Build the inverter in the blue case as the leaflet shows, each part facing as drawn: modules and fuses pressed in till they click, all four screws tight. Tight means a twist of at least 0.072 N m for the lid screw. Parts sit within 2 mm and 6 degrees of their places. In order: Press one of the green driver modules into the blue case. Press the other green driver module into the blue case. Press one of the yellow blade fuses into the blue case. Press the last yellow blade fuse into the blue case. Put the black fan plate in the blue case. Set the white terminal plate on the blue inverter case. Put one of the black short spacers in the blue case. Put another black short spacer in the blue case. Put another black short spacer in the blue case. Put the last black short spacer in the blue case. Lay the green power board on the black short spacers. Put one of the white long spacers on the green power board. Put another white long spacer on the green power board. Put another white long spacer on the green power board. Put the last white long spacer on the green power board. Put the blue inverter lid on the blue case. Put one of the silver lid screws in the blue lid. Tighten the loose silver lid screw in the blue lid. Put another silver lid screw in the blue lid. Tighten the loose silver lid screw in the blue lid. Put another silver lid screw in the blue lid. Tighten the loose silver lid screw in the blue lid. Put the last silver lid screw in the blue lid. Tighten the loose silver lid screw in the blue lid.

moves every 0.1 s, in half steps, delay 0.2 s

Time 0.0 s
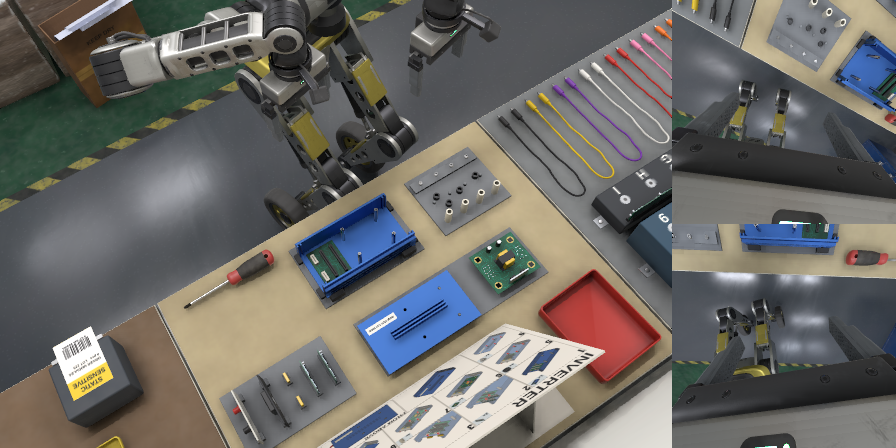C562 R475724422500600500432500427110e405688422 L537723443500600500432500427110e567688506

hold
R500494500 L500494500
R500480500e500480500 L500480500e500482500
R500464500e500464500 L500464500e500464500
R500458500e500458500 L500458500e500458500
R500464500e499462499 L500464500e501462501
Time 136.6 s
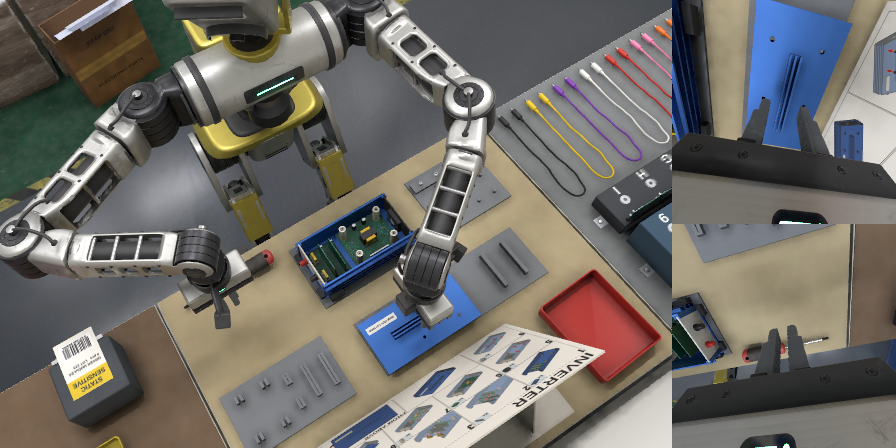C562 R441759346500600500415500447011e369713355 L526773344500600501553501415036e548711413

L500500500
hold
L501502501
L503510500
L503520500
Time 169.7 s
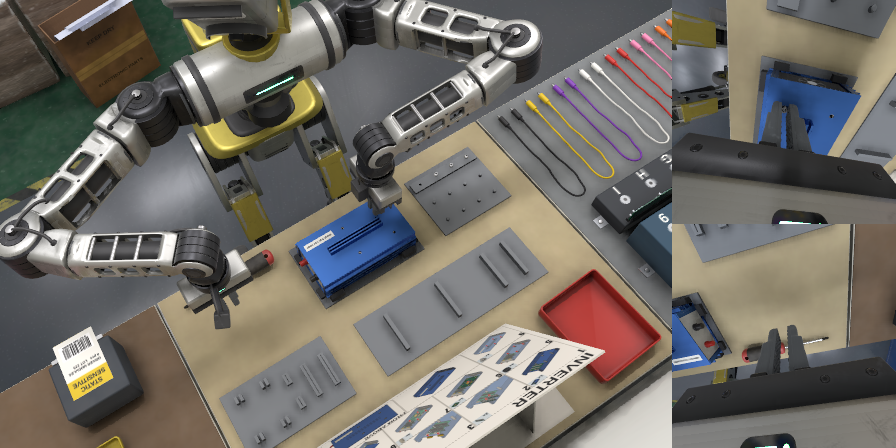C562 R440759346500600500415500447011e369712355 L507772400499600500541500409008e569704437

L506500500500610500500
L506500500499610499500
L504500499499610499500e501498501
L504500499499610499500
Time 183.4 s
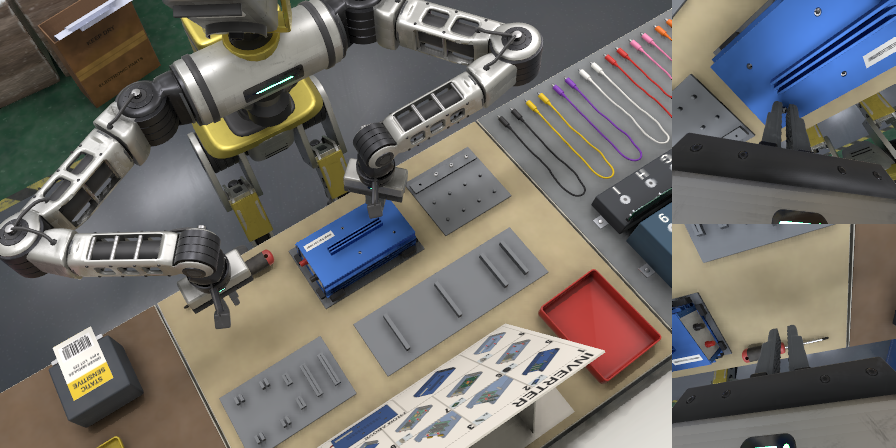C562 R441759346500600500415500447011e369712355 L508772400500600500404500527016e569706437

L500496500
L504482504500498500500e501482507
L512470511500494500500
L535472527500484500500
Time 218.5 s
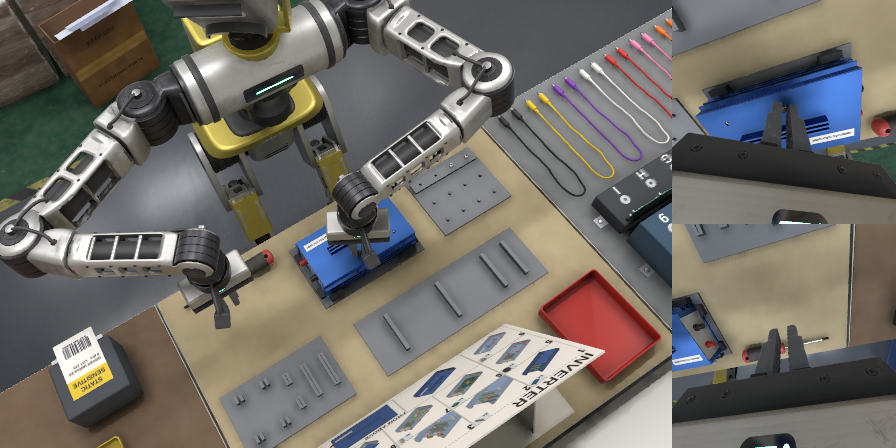C562 R441759346500600500415500447011e369712355 L499772376500600500400500505007e555704420

hold
L503500497499498499514
L503500497499498499506
hold
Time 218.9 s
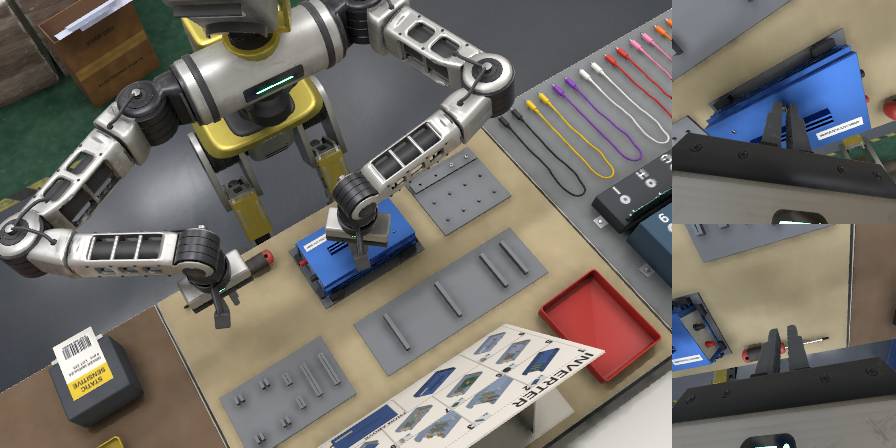C562 R441759346500600500415500447011e369712355 L499772376500600501401499515007e555705420

hold
L499500501500492500500
L499500501500454500500
L500500500500412500500
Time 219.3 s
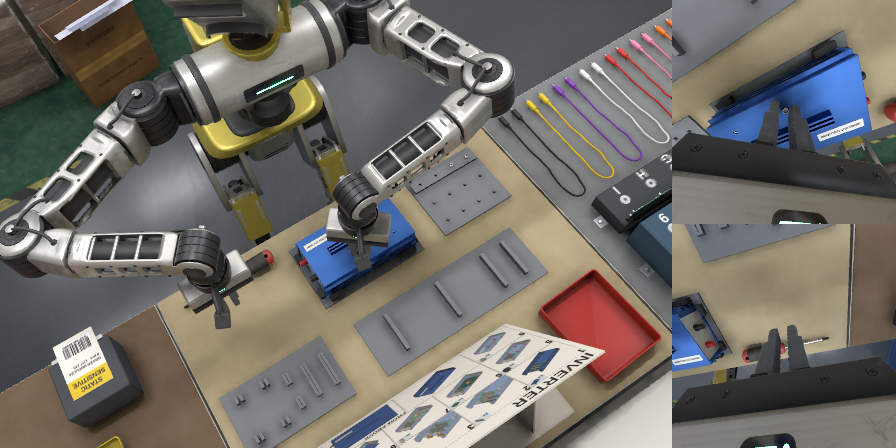C562 R441759346500600500415500447011e369712355 L500772376500600500401500515013e555704420

L500500500500394500500e497488500
L500500500500390500500
L500500500500390500500
L500500500500390500500
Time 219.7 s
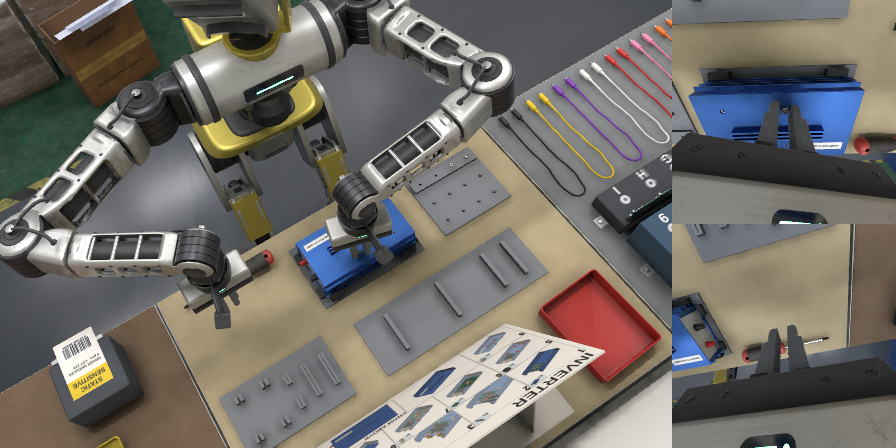C562 R441759346500600500415500447011e369712355 L500772376500600500408500461013e555703420

L500500500500390500500
L500500500500390500500
L500500500500390500500e497486500
L500500500500390500500
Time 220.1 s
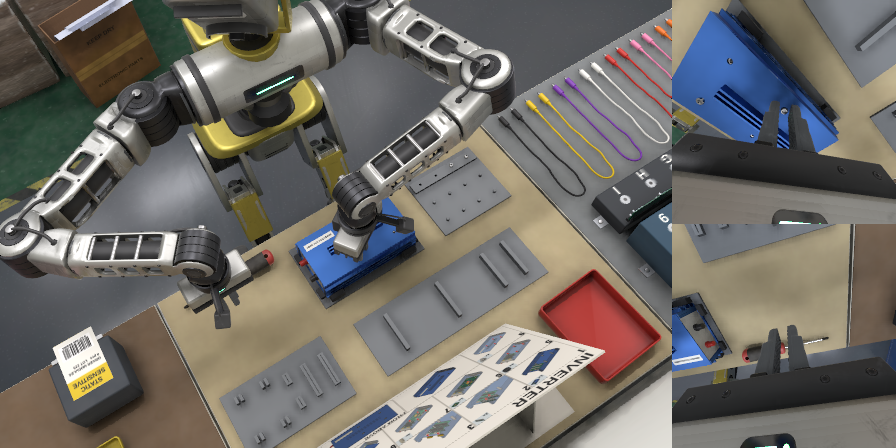C562 R441759346500600500415500447011e369712355 L500772376500600500467500405013e555702420

L500500500500390500500
L500500500500390500500
L500500500500390500500
L500500500500390500500e496482501
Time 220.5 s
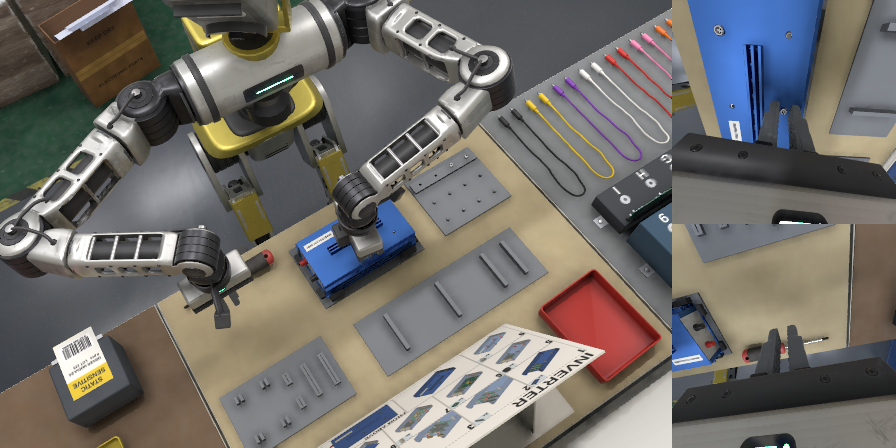C562 R441759346500600500415500447011e369712355 L500772376500600500548500412013e554700420

L500500500500390500500
L500500500500390500500
L500500500500390500500
L500500500501390501500
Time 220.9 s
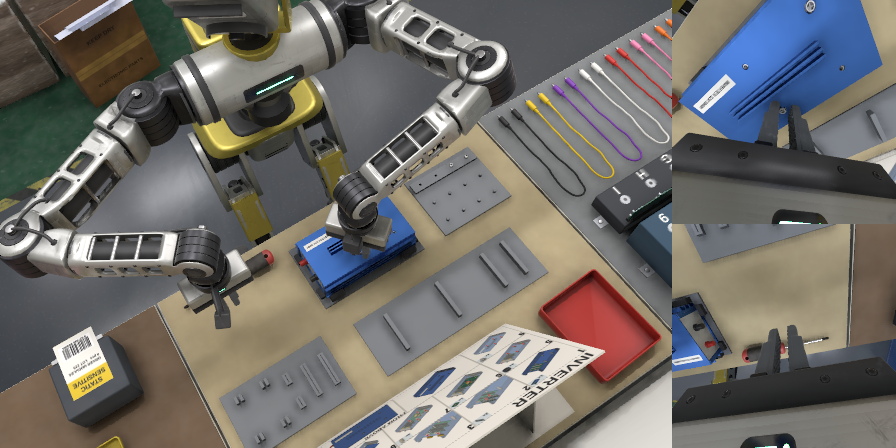C562 R441759346500600500415500447011e369712355 L500772376500600500594500467013e553697420

L499500501501390501500
L500498500501390499500e490480498
L500500500501390499500
L500500500500396500500
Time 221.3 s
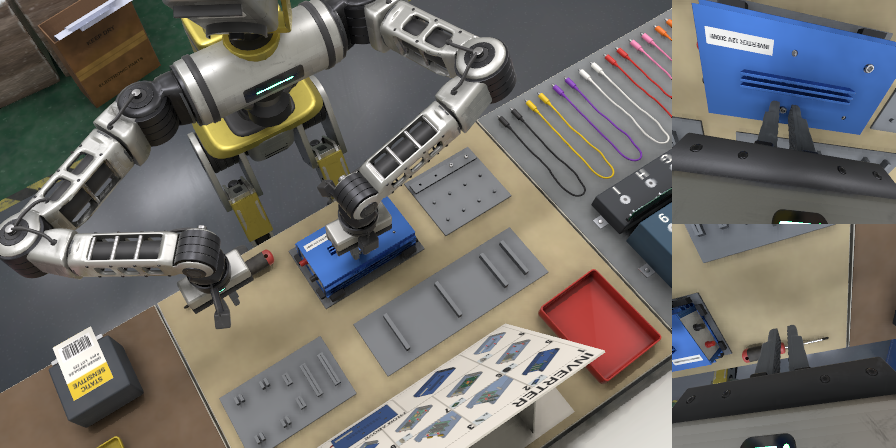C562 R441759346500600500415500447011e369712355 L500772376499600500582500557013e553695420

L500500500500436500500
L500500500500478500500
L500500500
L500500500500500500487
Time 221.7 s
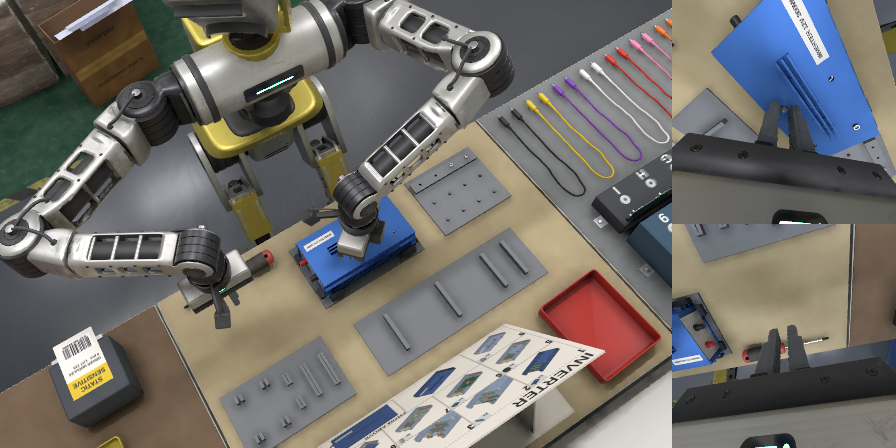C562 R441759346500600500415500447011e369712355 L500772376500600500527500596013e551692420

hold
hold
hold
L500500500500508500500
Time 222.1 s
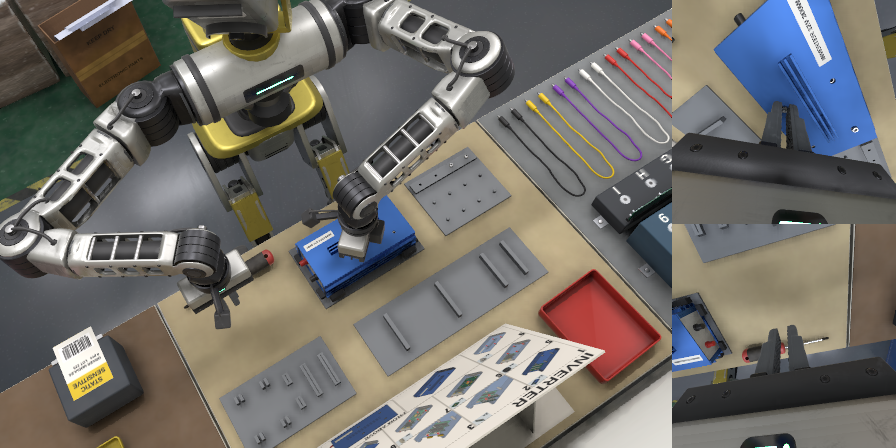C562 R441759346500600500415500447011e369712355 L500772376500600500525500597007e551691420

L500500500500548500500
L500500500500588500500
L500500500500606500500
L501500501500610500500
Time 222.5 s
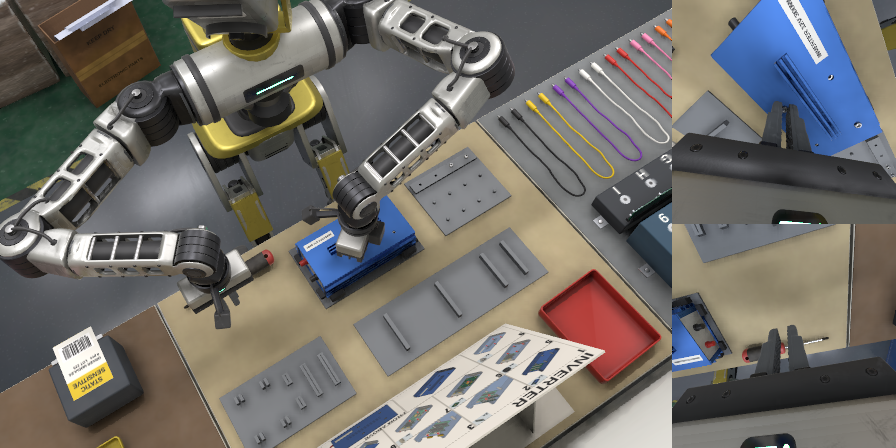C562 R441759346500600500415500447011e369712355 L500772376500600500540500592007e552692419

L501500501500610500500e503508500
L501500501500610500500
L501500501500610500500
L503500503500610500500
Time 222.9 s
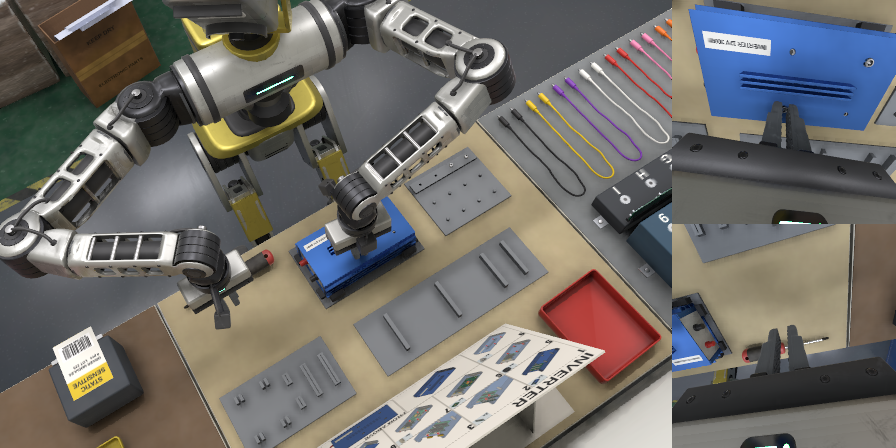C562 R441759346500600500415500447011e369712355 L499772376500600500590500543007e553695419

L503500503500610500500
L504500502500610500500
L504500502500610500500e504506502
L504500502499610499500
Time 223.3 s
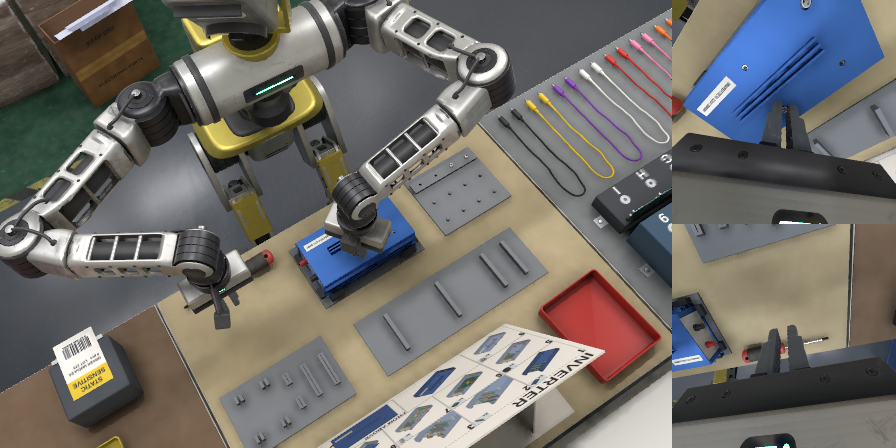C562 R440759346500600500415500447011e369712355 L499772376500600500588500452007e554699419

L504500502499610499500
L503500500499610499500
L503500500500610500500
L503500500500610500500
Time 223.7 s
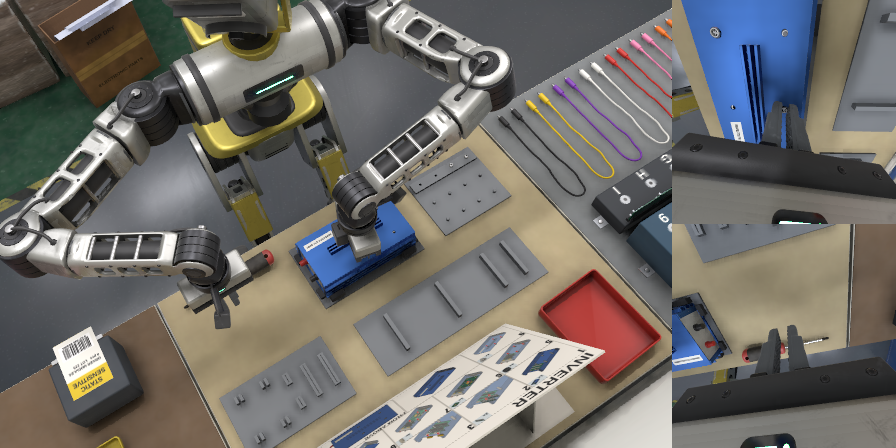C562 R441759346500600500415500447011e369712355 L499772376500600500524500403007e555701420

L503500500500610500500e500502500
L500500500500612500500
L500500503500612500500
L500500503500610500500
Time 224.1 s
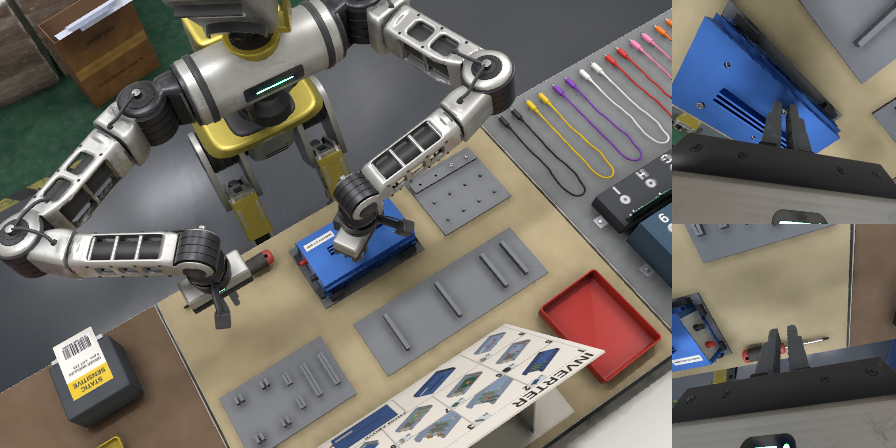C562 R441759346500600500415500447011e369712355 L500772376500600500444500417007e555703420

L501500501500610500500
L501500501499602499500
L501500501499564499500e501496501
L503500500500524500500
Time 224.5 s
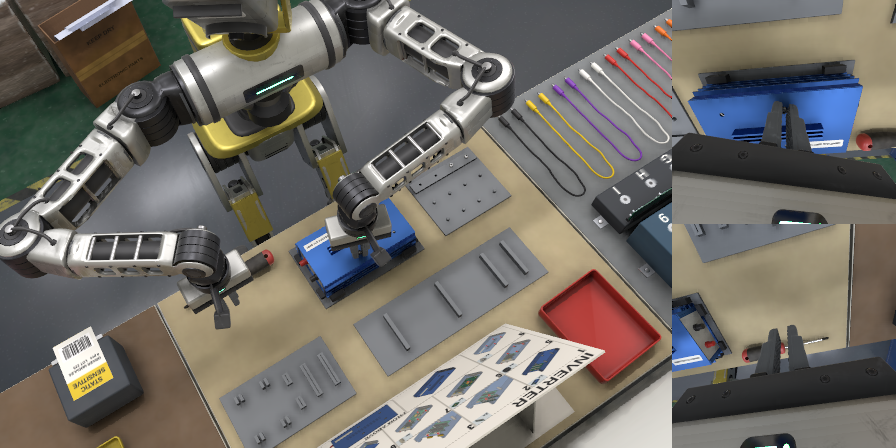C562 R440759346500600500415500447011e369712355 L499772376499600500401499486007e555705420

hold
L503500500
L503500500500500497515
L503500500500500497507
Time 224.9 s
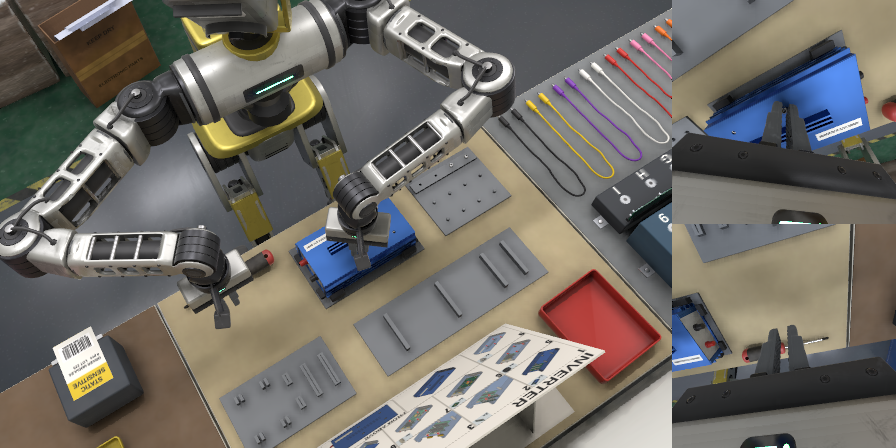C562 R441759346500600500415500447011e369712355 L499772376499600500401499515007e556704420

L500500500500498500500
hold
L500498500
L503478503
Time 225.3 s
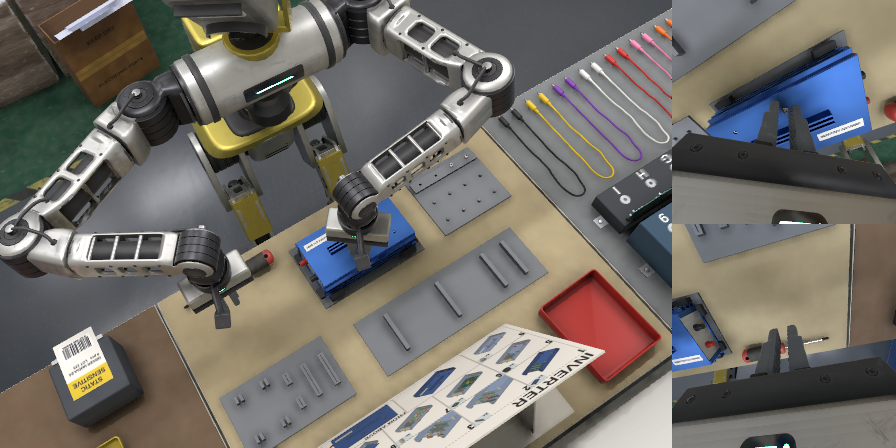C562 R441759346500600500415500447011e369712355 L500772376500600500401500515014e555704420

L511460512500496500500
L532464538500482500500
L555478564500470500506
L570492577500464500500
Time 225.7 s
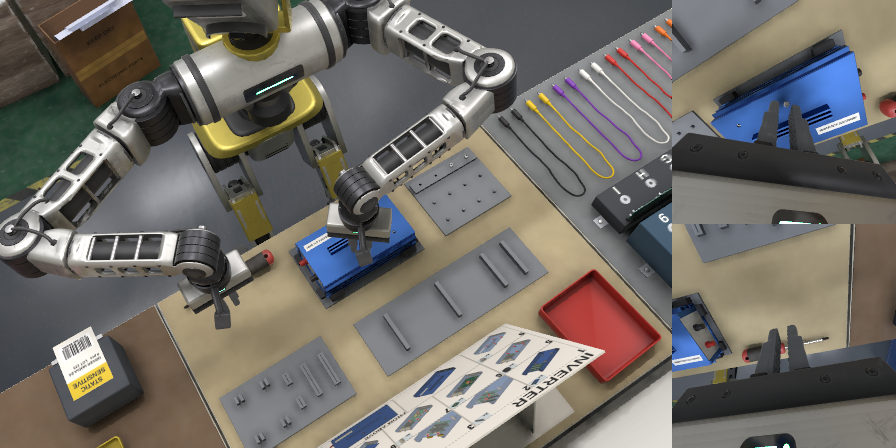C562 R441759346500600500415500447011e369712355 L501767377500600500401500513014e557702421

L572500580501462499500
L572502583503462500500e551498602
L572502583501462501500e545502613
L572504583500462500500e538510619
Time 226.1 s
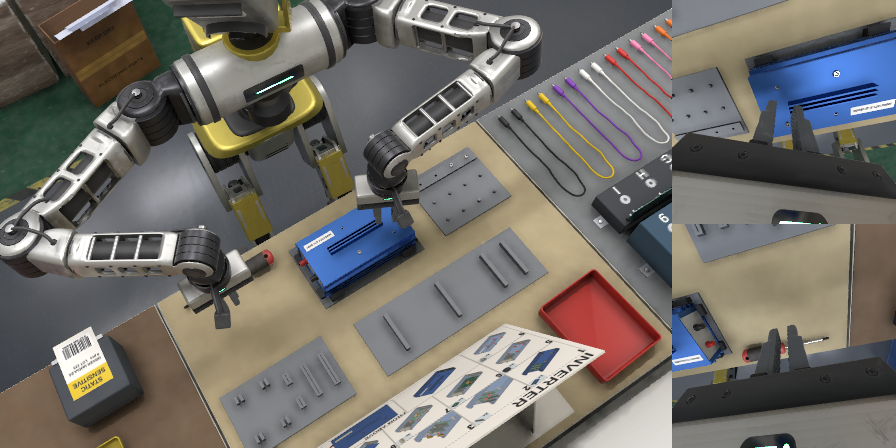C562 R441759346500600500415500447011e369712355 L514764392500600500401500488020e569701439

L572504583501462499500e528516623
L573504585501462499500e515520630
L572504583501462499500
L571508582501464499500
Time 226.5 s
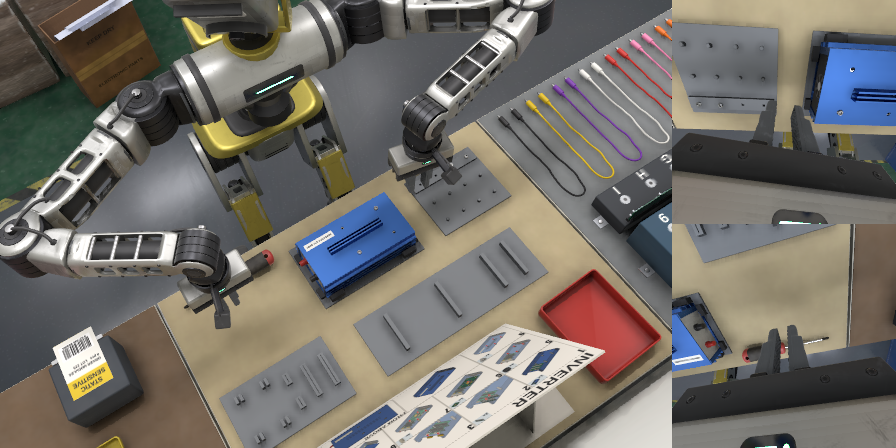C562 R441759346500600500415500447011e369712355 L530765411500600500408499460020e578702465

L567518574501466499500
L546540551503476500500
L521558524
L507552507501496499500
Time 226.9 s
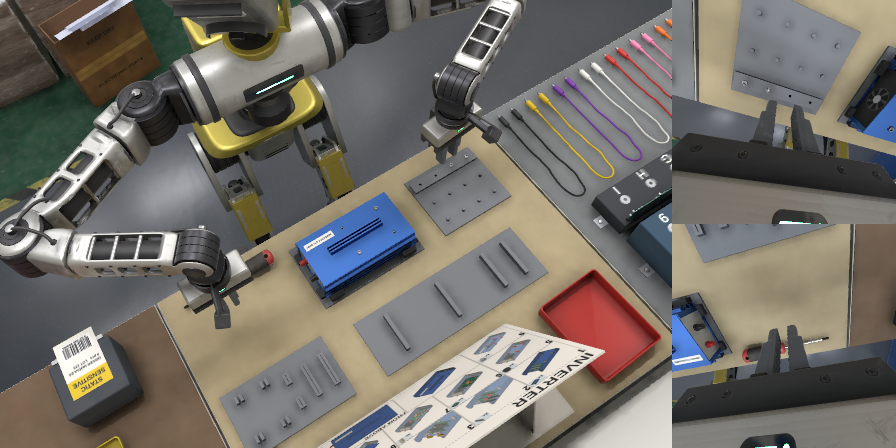C562 R441759346500600500415500447011e369712355 L546767428500600499423500436020e576709494

L501534501
L500516500
hold
L500502500
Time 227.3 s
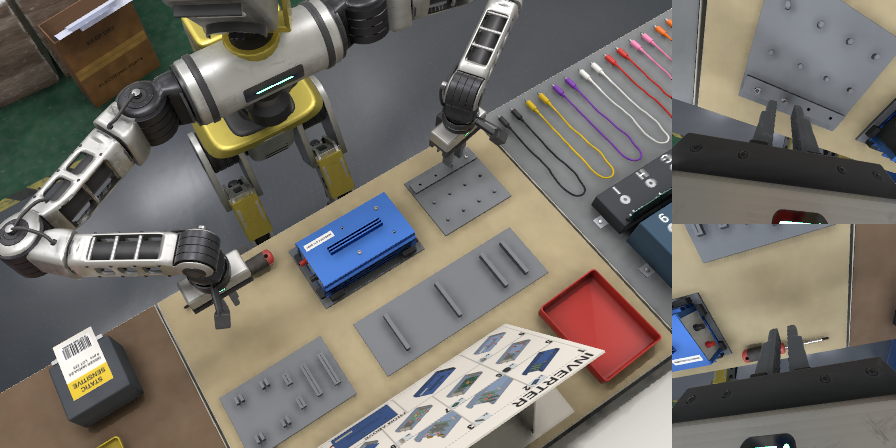C562 R441759346500600500415500447011e369712355 L548777431500600500427500432020e575712497

hold
hold
L499510499
L499518499
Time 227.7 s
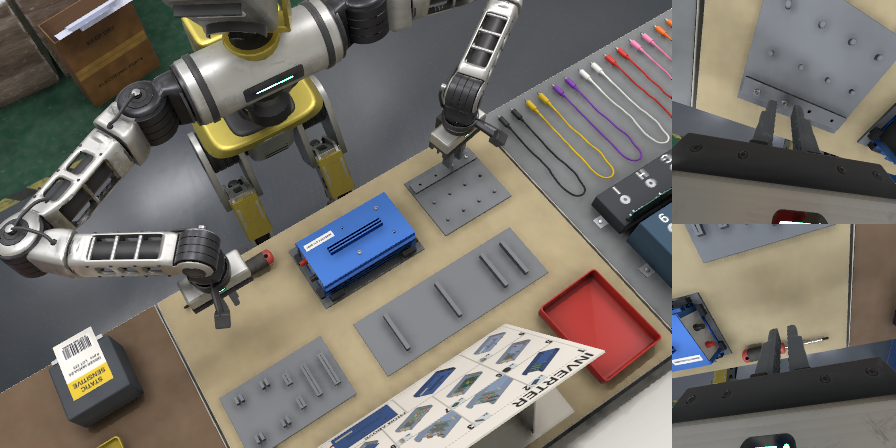C562 R441759346500600500415500447011e369712355 L549778431500600500427500432020e575712497

L500518500
L500514500
L500510500
L501508499
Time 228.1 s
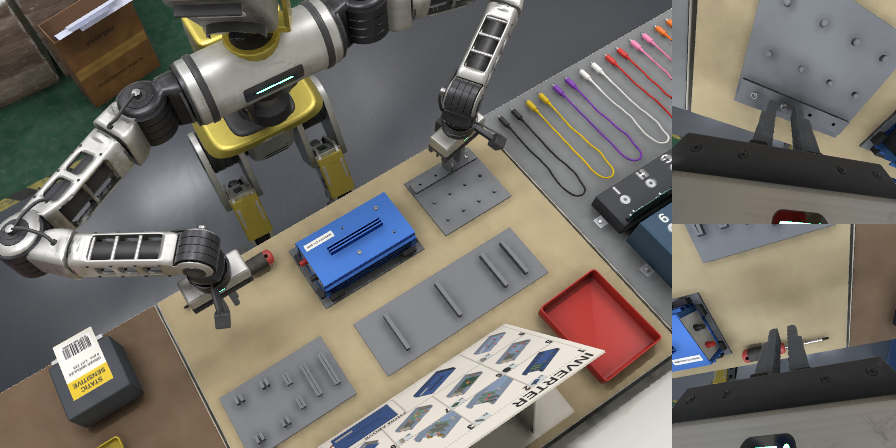C562 R441759346500600500415500447011e369712355 L548781431500600501426500432020e575713496

hold
hold
L500500500500500500480
hold
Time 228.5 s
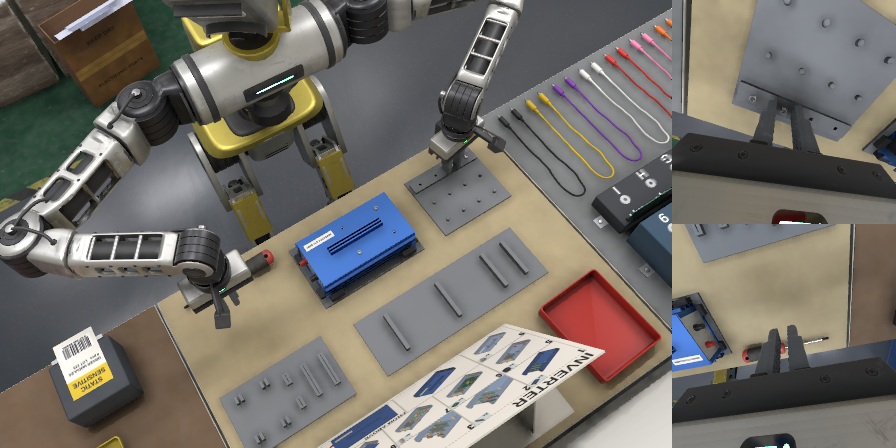C562 R441759346500600500415500447011e369712355 L549783431500600500426500432020e576713496

hold
hold
L499496501
L499480501
L500462500
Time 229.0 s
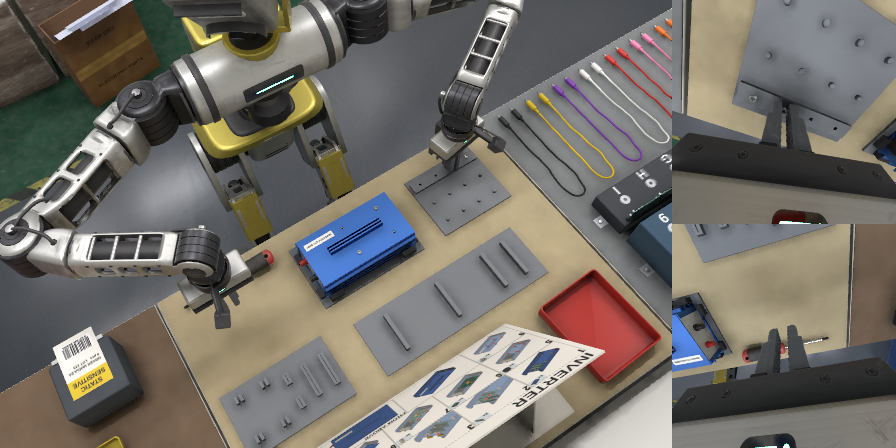C562 R441759346500600500415500447011e369712355 L549783431500600500426500432008e576713496

L500446500
L499436499
L491434487500496500500
L480442472500488500500
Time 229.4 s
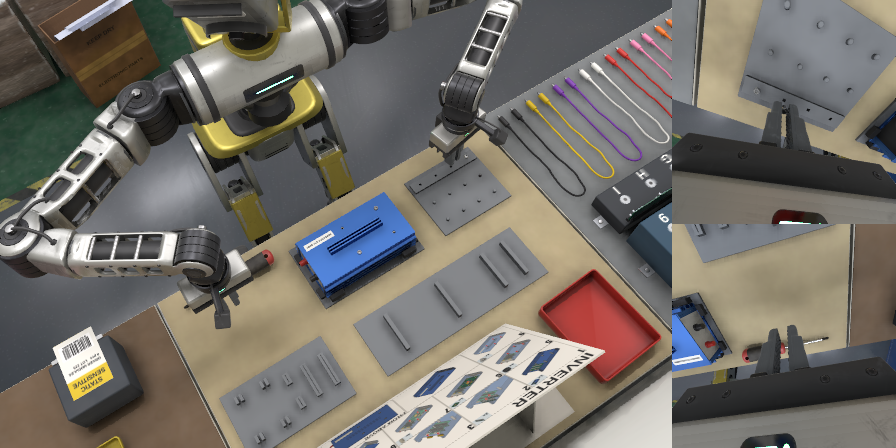C562 R441759346500600500415500447011e369712355 L548775431500600500427500432008e575712498

L464464449500478500500e518466424
L451486428500470500500e520462396
L445498421500466500500e509466379
L442502421500466503500e498472381
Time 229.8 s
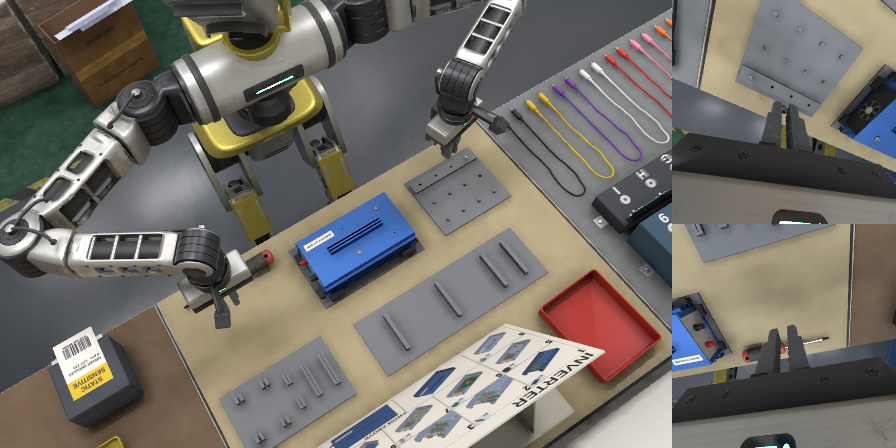C562 R441759346500600500415500447011e369712355 L544763425500600500433500426008e577707489

L443500419499466501500
L443500419499466501500
L442502421499466501500
L444502423499468501500
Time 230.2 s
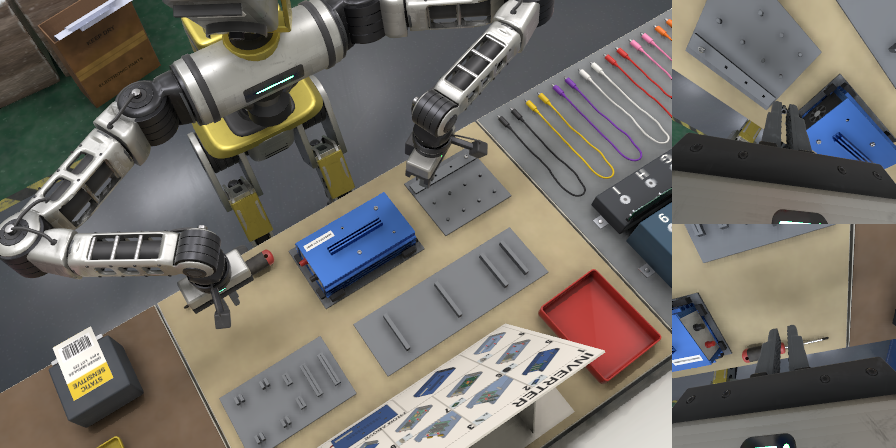C562 R441759346500600500415500447011e369712355 L532763407500600501454501411008e577701462

L454502434499472501500
L463504447499478501500
L478510466497486500500e481498464
L489516485499486499500e490498482
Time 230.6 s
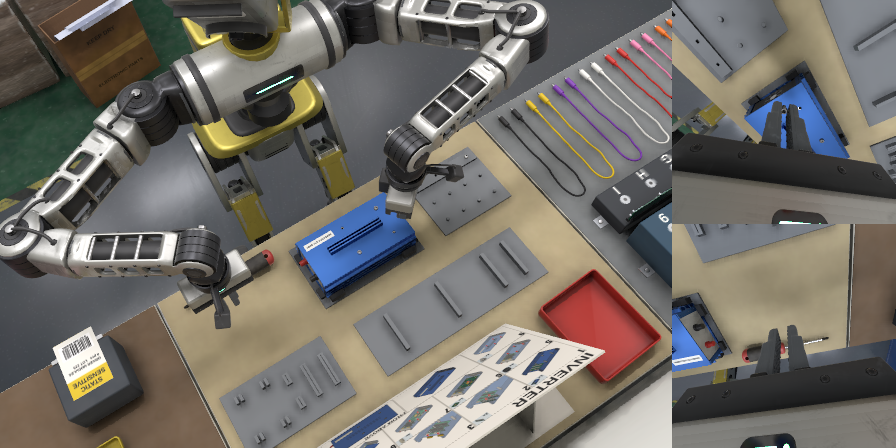C562 R441759346500600500415500447011e369712355 L520763391500600501477501403008e570699441

L499512496500454500500e495496494
L501504499500418500500
L500500500500402500500
L499500501500398500500
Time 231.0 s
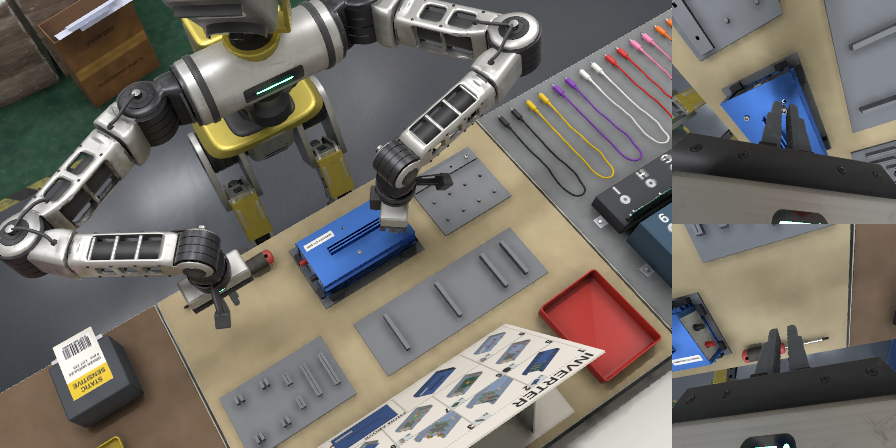C562 R441759346500600500415500447011e369712355 L516766387500600500498500400008e567699436

L500500500500396500500
L500500500500396500500e497488500
L500500500500396500500
L500500500500398500500
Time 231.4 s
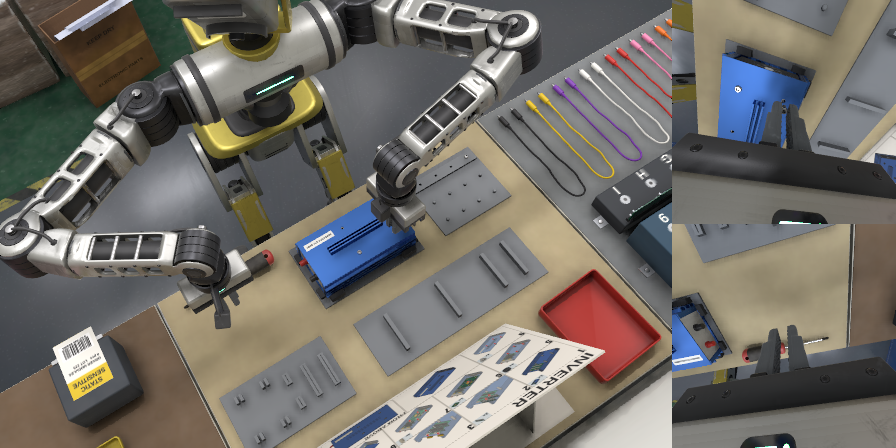C562 R441759346500600500415500447011e369712355 L516766387500600500568500426008e567698436

L500500500501398501500
L500500500501396501500e497488500
L500500500500396500500
L500500500500398500500
